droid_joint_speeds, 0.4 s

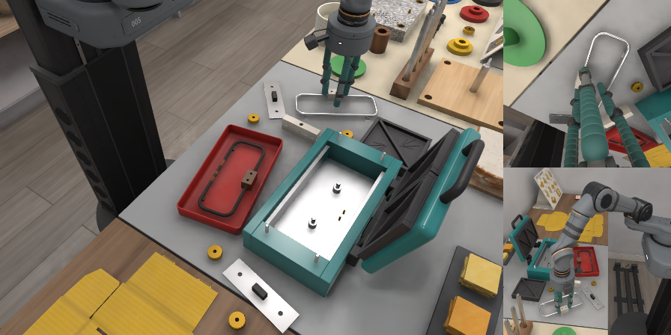R joints 16 -60 58 89 -10 37 -56, 510 248 27, 0 0 -100, 100 2 0, 42. Torso joints 803. Base. Camera 748 -508 647, -35 54 -77, 84 55 1

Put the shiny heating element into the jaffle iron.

[-0.05, 0.07, -0.47, 0.09, -0.12, 0.46, -0.14, 0.74, 0.000, 0.000, 0.000, 0.000]
